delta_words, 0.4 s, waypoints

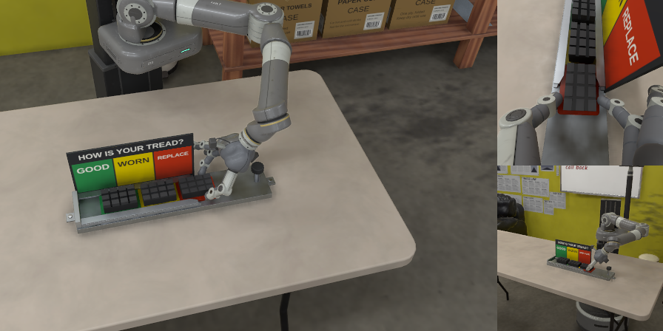R -52 1252 1096, -59 80 -12, -27 -5 96, 63, tips 0 -44 176, 30 119 162, 0 42 178, -30 119 162. Base. Camera 1301, 4 73 68, 100 -5 0

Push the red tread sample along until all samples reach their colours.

R right 33 up 2 away 11 tipnear 1 tipleft 4 open 1t500499500i500506495m500501500r500503497 B500500500
